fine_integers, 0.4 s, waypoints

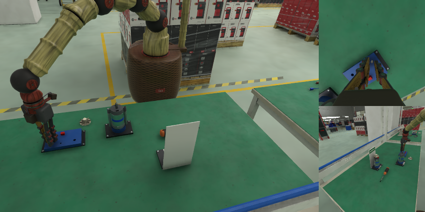R 571 -560 48, 0 0 -100, -48 -88 0, 16. Base. Camera 1233 -266 677, -77 20 -60, 22 98 4
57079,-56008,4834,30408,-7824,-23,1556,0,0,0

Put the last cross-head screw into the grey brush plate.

57064,-55986,4836,30397,-7821,2,0,0,0,0
